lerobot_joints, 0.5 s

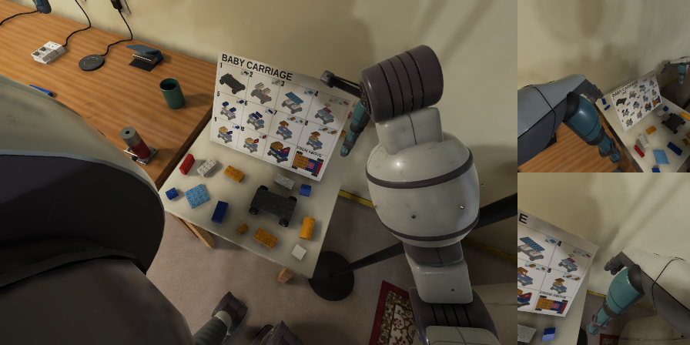R joints 57 9 -46 122 6 -115 49, 597 72 999, 0 0 -100, 100 0 0, 119, tips 21 -14 152, 30 130 154, 6 130 155. L joints -9 59 77 111 102 -102 6, 356 634 1230, -1 -39 -92, -100 4 0, 119, tips 21 14 152, 30 -130 154, 6 -130 154. Torso joints 496. Base. Head 38 61. Camera 158 39 1445, 38 30 -87, 62 -78 0
{"right_j1.pos": 56.8, "right_j2.pos": 8.6, "right_j3.pos": -45.9, "right_j4.pos": 122.1, "right_j5.pos": 5.7, "right_j6.pos": -115.2, "right_j7.pos": 48.8, "right_grip.pos": 100, "right_thumb_x.pos": 21.3, "right_thumb_y.pos": -13.5, "right_thumb_z.pos": 151.9, "right_index_x.pos": 30.0, "right_index_y.pos": 129.6, "right_index_z.pos": 153.6, "right_middle_x.pos": 5.7, "right_middle_y.pos": 130.2, "right_middle_z.pos": 154.5, "left_j1.pos": -8.6, "left_j2.pos": 58.6, "left_j3.pos": 76.8, "left_j4.pos": 111.0, "left_j5.pos": 101.6, "left_j6.pos": -101.7, "left_j7.pos": 6.2, "left_grip.pos": 100, "left_thumb_x.pos": 21.4, "left_thumb_y.pos": 13.6, "left_thumb_z.pos": 151.9, "left_index_x.pos": 29.9, "left_index_y.pos": -129.6, "left_index_z.pos": 153.6, "left_middle_x.pos": 5.8, "left_middle_y.pos": -130.1, "left_middle_z.pos": 154.5, "t1.pos": 495.7, "forward.pos": 0.0, "left.pos": 0.0, "turn_left.pos": 0.0, "pan.pos": 38.3, "tilt.pos": 60.8}

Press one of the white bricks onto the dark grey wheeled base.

{"right_j1.pos": 56.8, "right_j2.pos": 8.5, "right_j3.pos": -46.0, "right_j4.pos": 122.1, "right_j5.pos": 5.6, "right_j6.pos": -115.2, "right_j7.pos": 48.8, "right_grip.pos": 100, "right_thumb_x.pos": 21.2, "right_thumb_y.pos": -13.5, "right_thumb_z.pos": 151.9, "right_index_x.pos": 30.0, "right_index_y.pos": 129.5, "right_index_z.pos": 153.6, "right_middle_x.pos": 5.7, "right_middle_y.pos": 130.2, "right_middle_z.pos": 154.5, "left_j1.pos": -8.6, "left_j2.pos": 58.6, "left_j3.pos": 76.9, "left_j4.pos": 110.8, "left_j5.pos": 101.6, "left_j6.pos": -101.8, "left_j7.pos": 6.0, "left_grip.pos": 100, "left_thumb_x.pos": 21.4, "left_thumb_y.pos": 13.5, "left_thumb_z.pos": 151.9, "left_index_x.pos": 29.9, "left_index_y.pos": -129.6, "left_index_z.pos": 153.6, "left_middle_x.pos": 5.7, "left_middle_y.pos": -130.1, "left_middle_z.pos": 154.5, "t1.pos": 495.7, "forward.pos": -52.7, "left.pos": 49.7, "turn_left.pos": -9.3, "pan.pos": 38.3, "tilt.pos": 60.8}
